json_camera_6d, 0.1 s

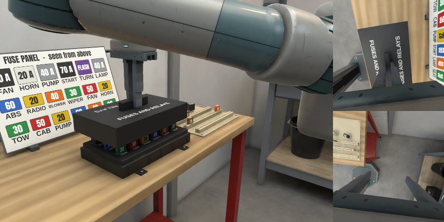R 451 -313 1165, 0 95 30, 65 -23 72, 128. L -89 -25 741, -1 95 30, -78 -19 60, 15. Base. Camera 1212, 1 -95 -31
{"right": {"position": [0.451, -0.313, 1.165], "rotation": [-0.757, -0.202, 0.622, 0.654, -0.228, 0.722], "gripper": 0.128}, "left": {"position": [-0.089, -0.025, 0.741], "rotation": [-0.628, 0.230, -0.743, -0.778, -0.194, 0.598], "gripper": 0.015}, "base": [0.000, 0.000, 0.000]}

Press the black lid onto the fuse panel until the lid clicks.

{"right": {"position": [0.450, -0.313, 1.165], "rotation": [-0.757, -0.201, 0.622, 0.654, -0.228, 0.722], "gripper": 0.128}, "left": {"position": [-0.080, -0.002, 0.757], "rotation": [-0.633, 0.236, -0.738, -0.774, -0.192, 0.603], "gripper": 0.000}, "base": [0.000, 0.000, 0.000]}
